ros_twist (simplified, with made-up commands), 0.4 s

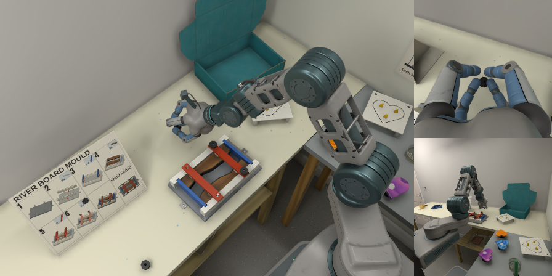R 717 62 84, 69 33 -65, -10 -84 -53, 26, tips 0 -20 155, 17 0 154, 0 25 157, -21 0 156. Base. Camera 111 435 1049, 43 -35 -83, -65 -76 -1

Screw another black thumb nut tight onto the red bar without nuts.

twist: {linear: {x: -0.171, y: 0.088, z: 0.029}, angular: {x: 0.06, y: -0.11, z: 0.66}}
gripper: {position: 0.031}
thumb: {thumb_x: 0.000, thumb_y: 0.000, thumb_z: 0.000}
index: {index_x: 0.000, index_y: 0.000, index_z: 0.000}
middle: {middle_x: 0.000, middle_y: 0.000, middle_z: 0.000}
ring: {ring_x: 0.001, ring_y: 0.000, ring_z: -0.001}
cmd_vel: {linear: {x: 0.000, y: 0.000}, angular: {z: 0.000}}
